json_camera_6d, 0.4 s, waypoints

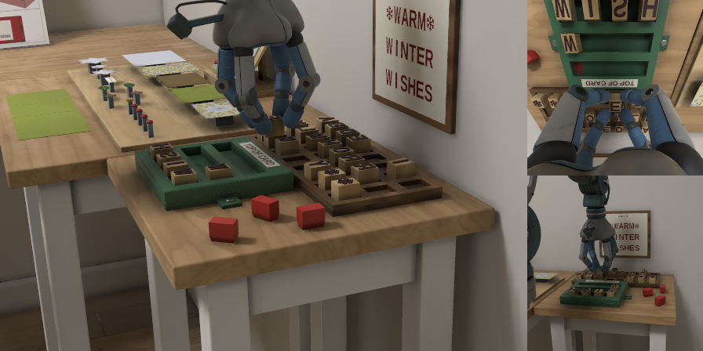R 10 -77 1036, 15 92 36, 42 -39 82, 30, tips 0 -24 158, 25 0 158, 0 25 158, -25 0 158. Base. Camera 337, -4 -94 -33
{"arm": {"position": [0.010, -0.077, 1.036], "rotation": [-0.896, -0.027, 0.443, 0.418, -0.388, 0.822], "gripper": 0.030, "thumb": [0.000, -0.024, 0.158], "index": [0.025, 0.000, 0.158], "middle": [0.000, 0.025, 0.158], "ring": [-0.025, 0.000, 0.158]}, "base": [0.000, 0.000, 0.000]}

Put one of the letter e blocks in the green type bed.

{"arm": {"position": [-0.086, -0.077, 1.050], "rotation": [-0.898, -0.037, 0.439, 0.418, -0.383, 0.823], "gripper": 0.028, "thumb": [0.000, -0.023, 0.157], "index": [0.023, 0.000, 0.157], "middle": [0.000, 0.024, 0.158], "ring": [-0.024, 0.000, 0.158]}, "base": [0.000, 0.000, 0.000]}
